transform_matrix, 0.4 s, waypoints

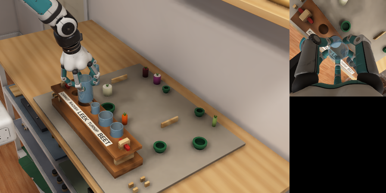R 458 59 1046, 26 10 -96, -1 -99 -10, 51, tips 0 -33 146, 33 -10 147, 20 27 146, -20 27 147, -32 -10 146. Base. Camera 3 -905 1729, 49 65 -58, 82 -58 4
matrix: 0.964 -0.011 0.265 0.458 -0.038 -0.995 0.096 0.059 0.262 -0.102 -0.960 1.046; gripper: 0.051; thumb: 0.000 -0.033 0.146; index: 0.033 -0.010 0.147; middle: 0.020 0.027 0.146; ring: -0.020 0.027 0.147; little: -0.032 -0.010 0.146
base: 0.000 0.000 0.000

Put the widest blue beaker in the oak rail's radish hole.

matrix: 0.966 -0.012 0.259 0.459 -0.038 -0.995 0.093 0.059 0.256 -0.099 -0.961 1.042; gripper: 0.036; thumb: 0.000 -0.025 0.143; index: 0.020 -0.007 0.142; middle: 0.012 0.017 0.142; ring: -0.012 0.017 0.142; little: -0.020 -0.007 0.141
